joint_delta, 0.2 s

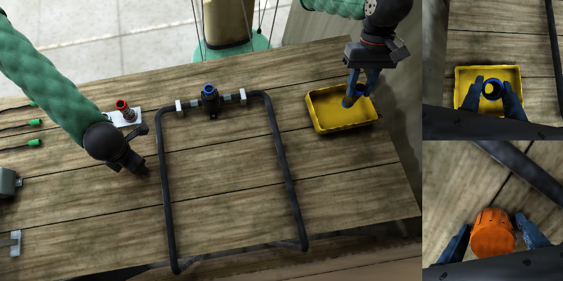R joints 63 63 -89 95 -105 68 -99, 728 -478 18, 0 0 -100, 72 69 0, 74. L joints 8 -7 -2 122 1 -98 167, 704 158 137, 51 -13 -85, -25 -97 0, 31. Torso joints 843. Camera 980 -245 809, -32 0 -95, 20 98 -6

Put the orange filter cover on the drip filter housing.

R500500500500501500500466 L500500500500500500500489
